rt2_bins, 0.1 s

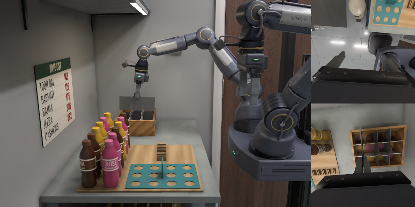R 608 -285 206, 18 0 -98, 1 -100 0, 2. L 218 381 335, 0 0 -100, 0 -100 0, 110. Base. Camera 438 1218 510, 5 -97 -23, -100 -5 -2

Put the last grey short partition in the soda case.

0 130 126 123 129 128 128 254 128 128 128 128 128 128 0 128 128 128
